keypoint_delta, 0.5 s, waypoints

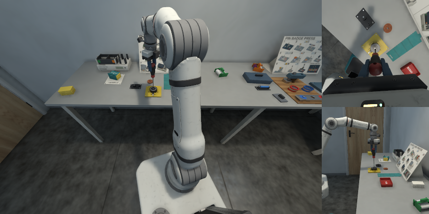R -55 363 635, 0 100 2, 59 -1 80, 31. Base. Camera 567, 0 76 65, 100 0 0

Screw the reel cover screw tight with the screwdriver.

R501502499512499531485500471 B500500500
